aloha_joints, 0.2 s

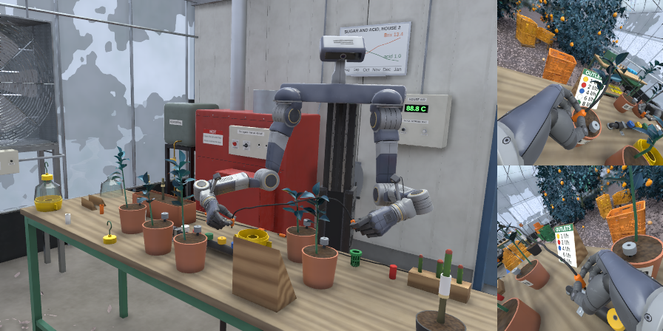R joints 31 24 11 58 63 -91 -28, 498 -259 140, -7 88 -47, 100 8 0, 2, tips 21 34 107, 18 57 108, 6 45 63, -10 43 56, -22 42 50. L joints 29 16 -4 80 68 -82 -8, 506 171 208, -7 -89 -46, -100 7 0, 2, tips 18 -35 106, 18 -57 108, 6 -45 63, -10 -43 56, -22 -42 50. Torso joints 763. Base. Camera 1804 373 624, -90 -40 -18, -41 91 3
[0.506, 0.287, -0.063, 1.389, 1.192, -1.438, -0.133, 0.02, 0.018, -0.035, 0.106, 0.018, -0.057, 0.108, 0.006, -0.045, 0.063, -0.010, -0.043, 0.056, -0.022, -0.042, 0.050, 0.546, 0.415, 0.187, 1.012, 1.104, -1.585, -0.486, 0.02, 0.021, 0.034, 0.107, 0.018, 0.057, 0.108, 0.006, 0.045, 0.063, -0.010, 0.043, 0.056, -0.022, 0.042, 0.050, 0.763, 0.000, 0.000, 0.000]

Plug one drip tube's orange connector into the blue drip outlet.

[0.466, 0.258, -0.077, 1.368, 1.204, -1.378, -0.160, 0.00, 0.019, -0.048, 0.098, 0.021, -0.043, 0.099, 0.006, -0.045, 0.063, -0.010, -0.044, 0.055, -0.022, -0.042, 0.050, 0.620, 0.500, 0.197, 0.811, 1.079, -1.607, -0.601, 0.01, 0.022, 0.059, 0.089, 0.024, 0.034, 0.090, 0.006, 0.045, 0.063, -0.010, 0.044, 0.056, -0.022, 0.042, 0.050, 0.763, 0.000, 0.000, 0.000]
